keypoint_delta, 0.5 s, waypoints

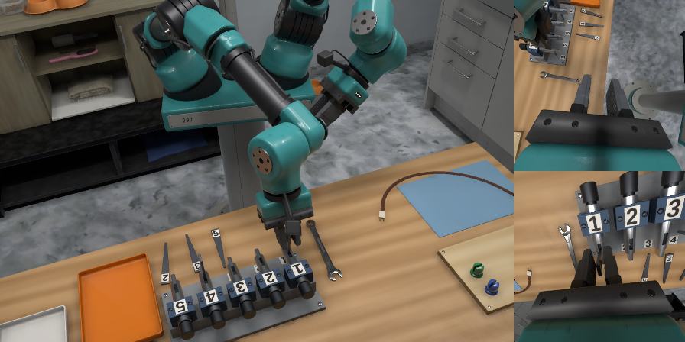R 10 716 630, 7 98 -20, -95 0 -31, 17. L 90 595 861, -71 64 -30, -31 10 95, 28. Camera 832, -5 65 76, 100 7 0

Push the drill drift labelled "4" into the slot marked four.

R500484499517500508483500496 L500500500501500500501500500
